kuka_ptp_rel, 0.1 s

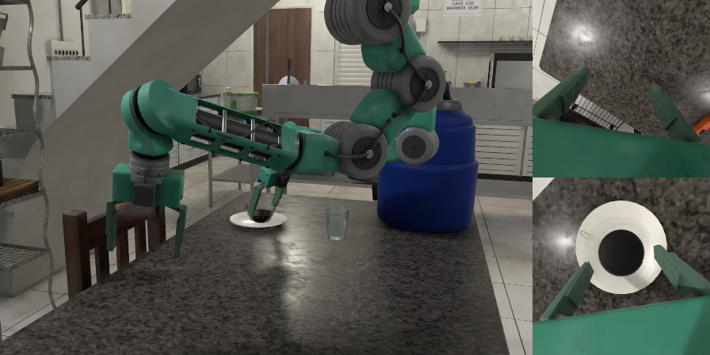R joints 9 -33 20 108 150 86 -11, 371 -313 846, 35 -14 -92, -37 -93 0, 104. L joints 40 -37 67 78 141 131 -156, 333 463 974, 15 -8 -99, -94 -33 -12, 104. Torso joints 396. Base. Camera -136 1231 1283, 30 -93 -21, -95 -31 1

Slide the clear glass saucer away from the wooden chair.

R: PTP_REL {A1 -0.35, A2 -1.91, A3 1.38, A4 2.88, A5 -1.29, A6 3.03, A7 -1.08}
L: PTP_REL {A1 -0.04, A2 0.03, A3 -0.02, A4 -0.01, A5 0.02, A6 -0.01, A7 0.05}
